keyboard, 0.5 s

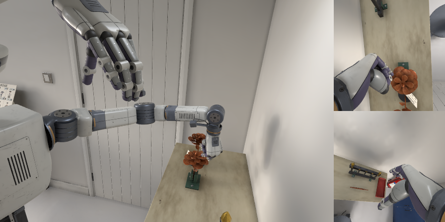R -92 94 339, 0 100 0, 86 0 -52, 96, tips 15 -12 123, 21 106 124, 4 106 125, -13 107 122, -28 104 102. L 193 549 809, -19 80 57, -24 -60 76, 0, tips 21 -44 80, 17 -47 124, 6 -44 74, -10 -40 66, -22 -39 60. Base. Camera 1620, 2 38 92, 100 -4 0

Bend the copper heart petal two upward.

L> a37 f44 w18 q2
